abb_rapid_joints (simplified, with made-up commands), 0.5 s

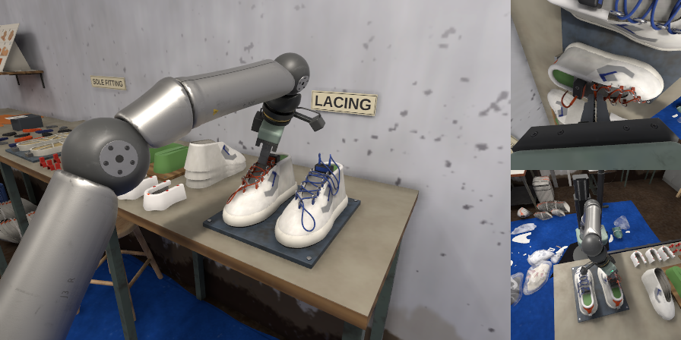R joints -6 32 -24 53 38 89 -123, 663 27 135, 22 39 -89, -89 -29 -35, 3. Torso joints 245. Base. Camera 69 -349 374, 77 52 -36, 56 -83 0
MoveAbsJ [-6.4,31.7,-24.3,52.9,38.2,89.5,-122.8], v10, fine, tool0;
g_MoveTo 3.3;
Set_torso [245.1];
Set_base [0.0,0.0,0.0];

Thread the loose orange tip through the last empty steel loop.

MoveAbsJ [-18.9,28.0,-34.7,60.4,27.4,76.9,-105.8], v100, fine, tool0;
g_MoveTo 13.3;
